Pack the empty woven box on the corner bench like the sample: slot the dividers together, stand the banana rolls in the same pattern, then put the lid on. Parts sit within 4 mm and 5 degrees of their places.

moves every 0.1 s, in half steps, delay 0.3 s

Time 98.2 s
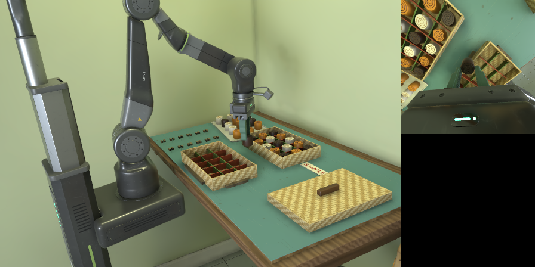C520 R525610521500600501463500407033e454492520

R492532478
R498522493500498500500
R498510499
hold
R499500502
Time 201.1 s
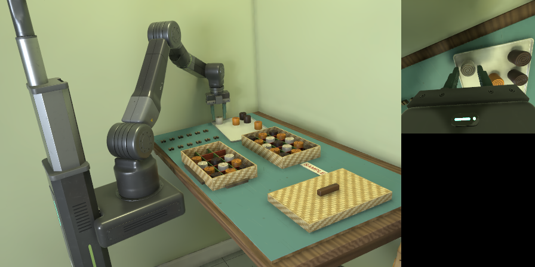C520 R509629650500600505599500514043e463521583

hold
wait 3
R500488497
R500474497
R500452497
R498434493
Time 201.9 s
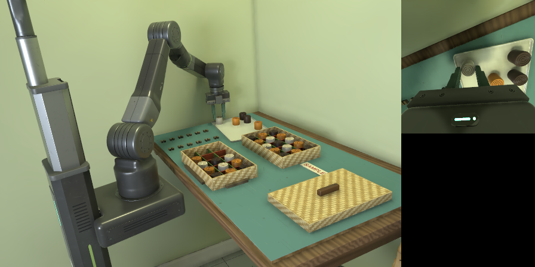C520 R509629650499600505599500514034e463521583

R495430475
R494440451
R490454424
R484468403
R482480394
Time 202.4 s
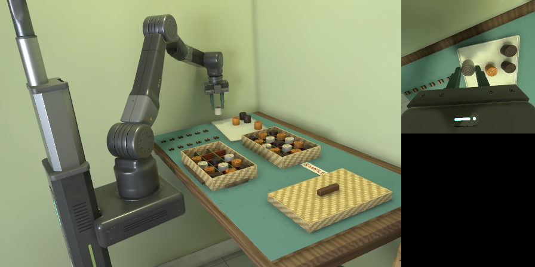C520 R508613645500600505599500514034e459513574

R483488392
R485494393
R485496393
R483498392
R483498392
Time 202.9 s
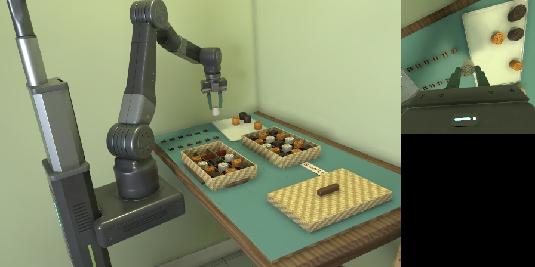C520 R505608619500600506599500514034e455502558

R483498392
R483498392
R483500392
R482500394
R483500395
